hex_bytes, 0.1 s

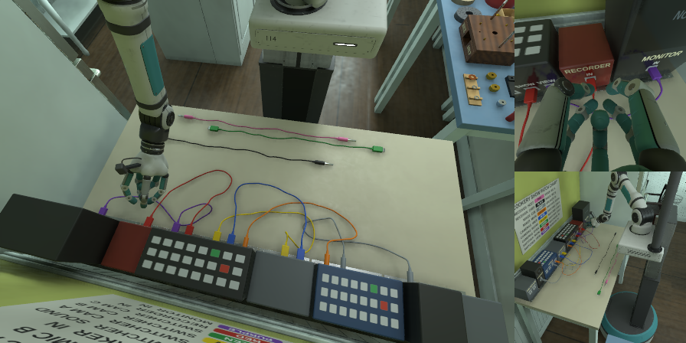R -376 632 209, -31 63 -71, -34 63 70, 25, tips 0 -28 146, 27 -9 147, 7 10 147, 12 -17 93, -11 -4 146. Base. Camera 735, -6 91 41, 100 7 0

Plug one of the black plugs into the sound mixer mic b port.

82181E7B37E088B869D81800800800800800800800800800800800800800800800800800800
